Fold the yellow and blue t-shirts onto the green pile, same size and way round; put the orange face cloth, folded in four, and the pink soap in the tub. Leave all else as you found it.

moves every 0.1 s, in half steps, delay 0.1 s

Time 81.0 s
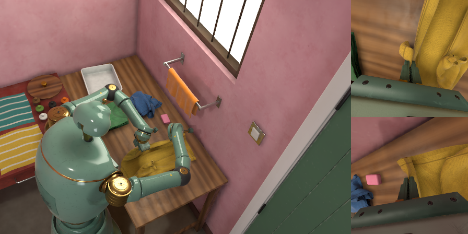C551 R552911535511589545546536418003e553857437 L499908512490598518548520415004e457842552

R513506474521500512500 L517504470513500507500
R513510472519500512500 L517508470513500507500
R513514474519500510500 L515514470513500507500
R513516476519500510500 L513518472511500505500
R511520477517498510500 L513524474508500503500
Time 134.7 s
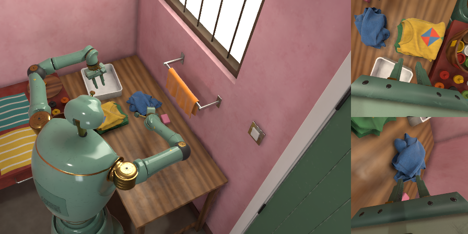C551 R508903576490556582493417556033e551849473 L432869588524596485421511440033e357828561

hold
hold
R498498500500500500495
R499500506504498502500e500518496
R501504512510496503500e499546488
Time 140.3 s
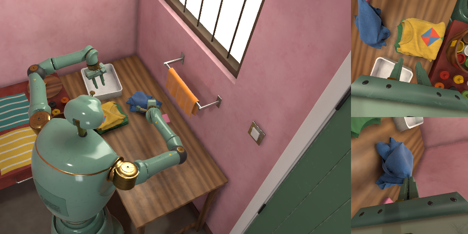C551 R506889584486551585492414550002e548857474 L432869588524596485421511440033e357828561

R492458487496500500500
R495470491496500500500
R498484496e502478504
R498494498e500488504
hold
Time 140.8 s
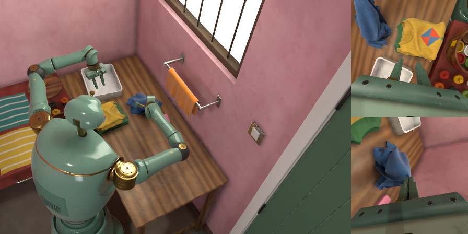C551 R505883582487553584492415552002e550851474 L432869588524596485421511440033e357828561

hold
hold
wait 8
R498480500
R498462500502502500500
R496440500
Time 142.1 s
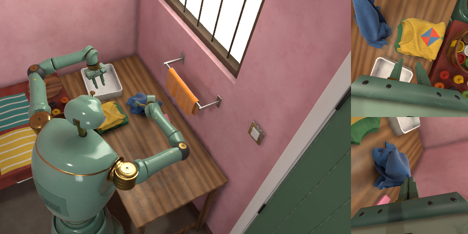C551 R505879583487552584492415552002e550849475 L432869588524596485421511440033e357828561

R496426500502502500500
R494416503504502500500
R494416503
R494416501504502500500
R496416500504502502500
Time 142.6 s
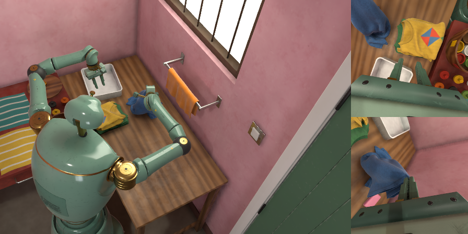C551 R504858583488550586493413549002e550838476 L432869588524596485421511440033e357828561

R496418500504502502500
R496418502504502500500
R496416500504502500500
R496416496506502501500
R497416492508502501500
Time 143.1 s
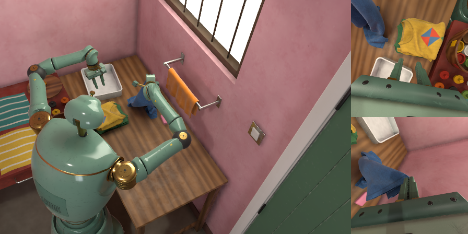C551 R503837584490547588494411546002e548827477 L432869588524596485421511440033e357828561

R499416490508504501500
R499416488508504501500
R498416486510504501500
R500416486510504501500
R502416486510504501500
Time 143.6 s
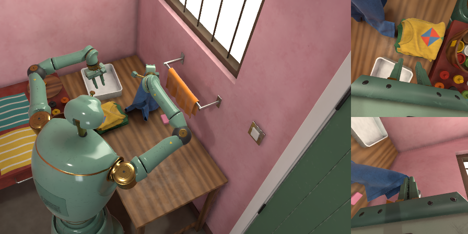C551 R503815581492539592497408539002e547817475 L432869588524596485421511440033e357828562

R500416486510504501500
R498418486510504501500
R500418482510504501500
R499420476510504499500
R501422470510506499500
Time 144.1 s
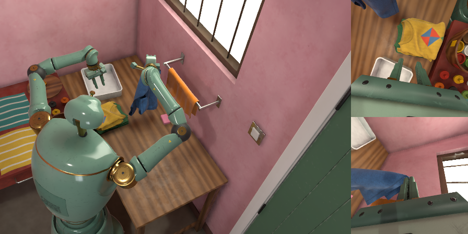C551 R503793577495531595498405531002e545808473 L432869588524596485421511440033e357828562

R500424466508508501500
R502424462508508501500
R501426458508508499500
R501428456508508499500
R501430458508508501500
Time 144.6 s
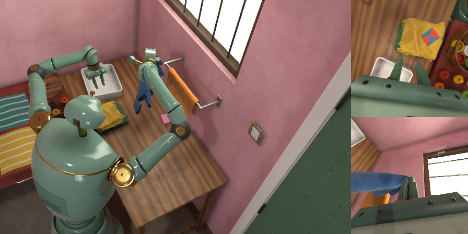C551 R503774566502524597500403524002e543798467 L432869588524596485421511440033e357828562

R500442466508506501500
R499458476506504499500
R500478486
R499492494
hold
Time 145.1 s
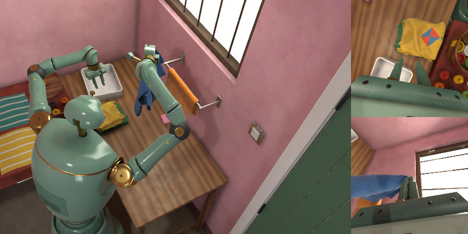C551 R503765561505521598501402521002e542794464 L432869588524596485421511440033e357828561

hold
hold
hold
hold
hold
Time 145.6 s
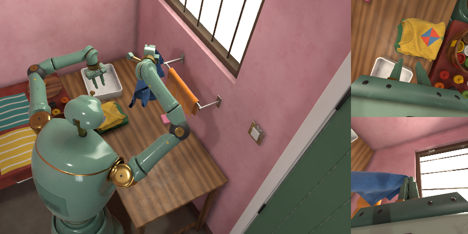C551 R503765561505521598501402521002e542794464 L432869588524596485421511440033e357828561

hold
hold
hold
hold
hold
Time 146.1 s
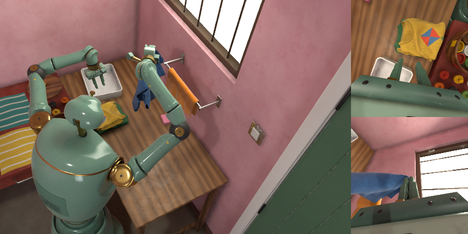C551 R503765561505521598501402521002e542794464 L432869588524596485421511440033e357828561

hold
hold
hold
hold
hold
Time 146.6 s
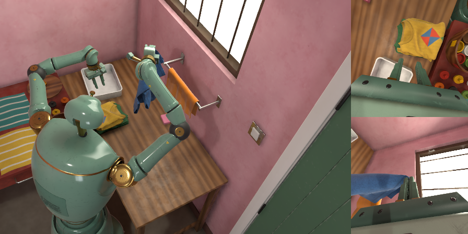C551 R503765561505521598501402521002e542794464 L432869588524596485421511440033e357828561

hold
hold
hold
hold
hold
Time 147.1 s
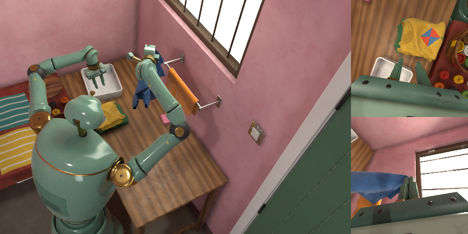C551 R503765561505521598501402521002e542794464 L432869588524596485421511440033e357828561

hold
hold
hold
hold
hold
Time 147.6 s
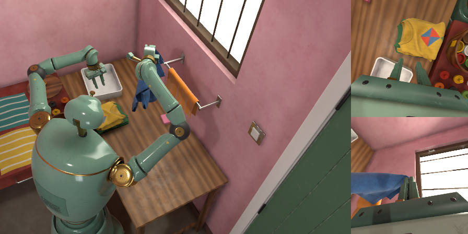C551 R503765561505521598501402521002e542794464 L432869588524596485421511440033e357828561

hold
hold
hold
hold
hold
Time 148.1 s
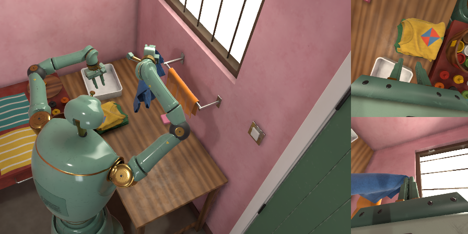C551 R503765561505521598501402521002e542794464 L432869588524596485421511440033e357828561

hold
hold
hold
hold
hold
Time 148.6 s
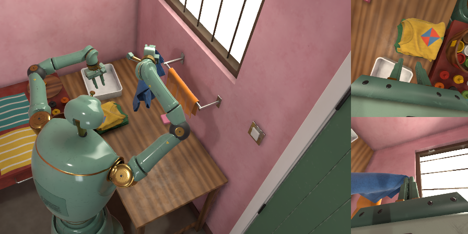C551 R503765561505521598501402521002e542794464 L432869588524596485421511440033e357828561

hold
hold
hold
hold
hold
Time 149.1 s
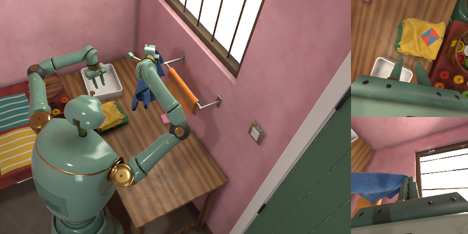C551 R503765561505521598501402521002e542794464 L432869588524596485421511440033e357828561

hold
hold
hold
hold
hold
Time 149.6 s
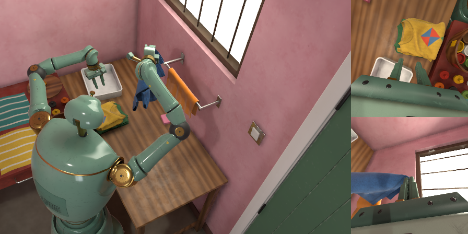C551 R503765561505521598501402521002e542794464 L432869588524596485421511440033e357828561

hold
hold
hold
hold
hold
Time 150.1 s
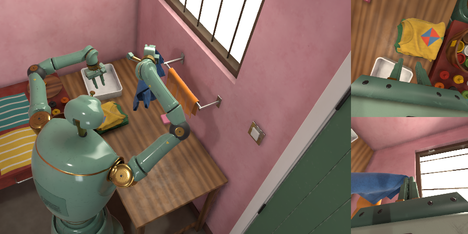C551 R503765561505521598501402521002e542794464 L432869588524596485421511440033e357828561

hold
hold
hold
hold
hold
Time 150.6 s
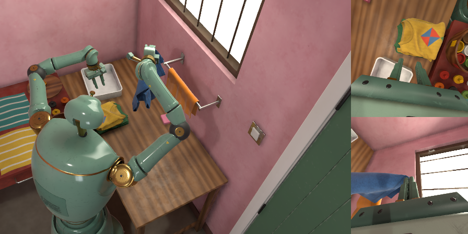C551 R503765561505521598501402521002e542794464 L432869588524596485421511440033e357828561

hold
hold
hold
hold
hold
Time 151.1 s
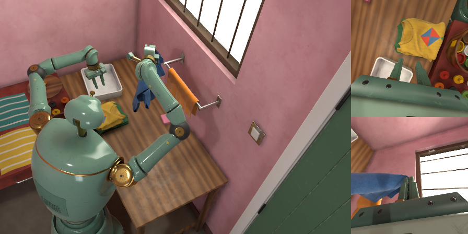C551 R503765561505521598501402521002e542794464 L432869588524596485421511440033e357828561

hold
hold
hold
hold
hold
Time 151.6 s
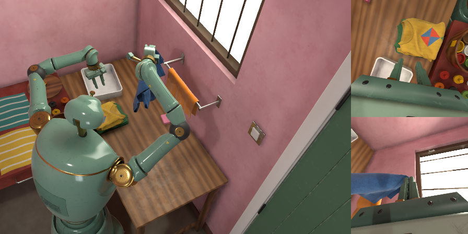C551 R503765561505521598501402521002e542794464 L432869588524596485421511440033e357828561

hold
hold
hold
hold
hold
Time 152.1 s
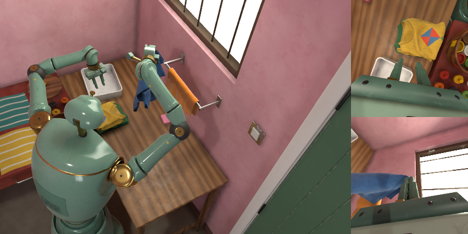C551 R503765561505521598501402521002e542794464 L432869588524596485421511440033e357828561

hold
hold
hold
hold
hold
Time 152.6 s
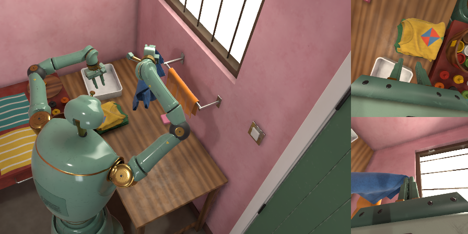C551 R503765561505521598501402521002e542794464 L432869588524596485421511440033e357828561

hold
hold
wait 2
R497498494498502500500 L502494496496496498527
R495498489496504500500 L503488490491494495500
R492498481494506501500 L502480486487490489500
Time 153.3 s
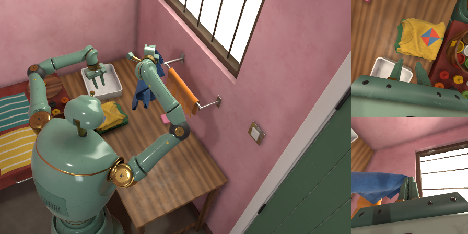C551 R503765561506522597501402522002e541793463 L432868588525595484422510438048e357828561

R491500477494506501500 L504476481484486486500
R491502475492506501500 L504474479482486486500
R493502475492508501500 L504474481480486486500
R493500475492508501500 L506472481480486484500
R491500475492508501500 L506472481480484484500
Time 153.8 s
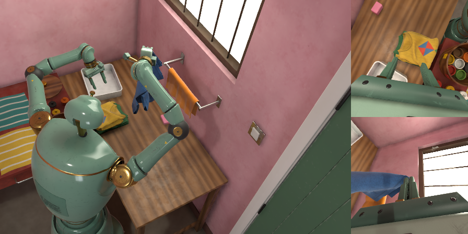C551 R501765555512528595503404528002e539788460 L434862584539588474431509428060e353831560

R491500475490508503500 L504472479480484486500
R491500475490508503500 L506472481480486486500
R491500475492506501500 L506472481480486484500
R491502475492506501500 L506472481482486484500
R491502473490508501500 L506474479482486486500
